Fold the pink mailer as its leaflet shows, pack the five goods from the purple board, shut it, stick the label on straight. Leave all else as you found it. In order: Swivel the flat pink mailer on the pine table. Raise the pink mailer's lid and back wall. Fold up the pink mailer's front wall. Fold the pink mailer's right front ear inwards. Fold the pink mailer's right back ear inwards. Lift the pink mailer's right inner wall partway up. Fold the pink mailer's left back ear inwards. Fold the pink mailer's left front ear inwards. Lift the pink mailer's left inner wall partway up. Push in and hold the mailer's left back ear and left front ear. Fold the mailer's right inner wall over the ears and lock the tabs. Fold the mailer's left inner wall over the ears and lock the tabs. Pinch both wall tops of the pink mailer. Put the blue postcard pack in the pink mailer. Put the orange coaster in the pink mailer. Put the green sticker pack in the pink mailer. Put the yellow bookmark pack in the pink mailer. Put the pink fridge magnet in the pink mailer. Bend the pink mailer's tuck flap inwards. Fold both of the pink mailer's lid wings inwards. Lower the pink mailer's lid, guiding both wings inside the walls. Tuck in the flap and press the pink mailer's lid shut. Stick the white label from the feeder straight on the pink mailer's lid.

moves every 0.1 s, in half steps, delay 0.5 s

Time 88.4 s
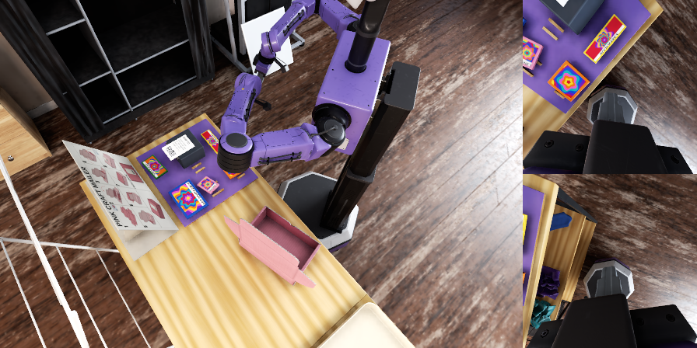C561 R502760507480598506533501594000e564706573 L483760450480598507533500594000e487686367

L500500500 B499500584
B499500581
B499500577
B500500573
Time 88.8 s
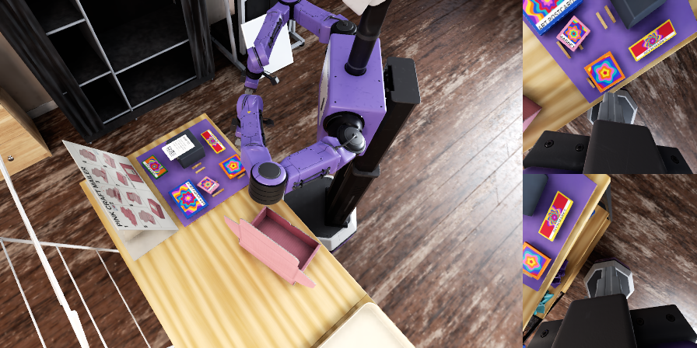C561 R490760483479598501509501600000e534706563 L485760423479598502509500600000e508686345

B500500566
B500500559
L499500502 B499500551
R501500503 B499500543
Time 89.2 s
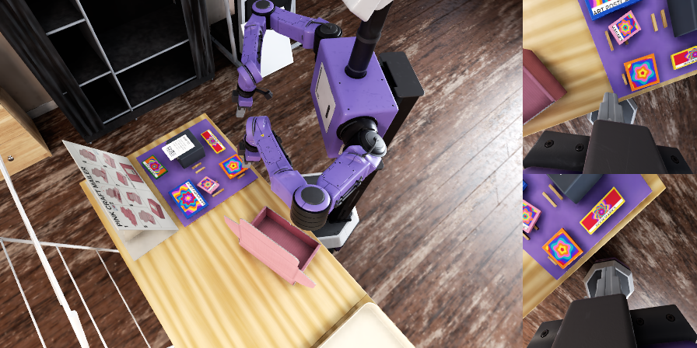C561 R483760458480598496485501599000e507706546 L493760399479598497485500599000e535686328

B500500534
L499500502 B500500524
B500500514
R499500504 L497500503
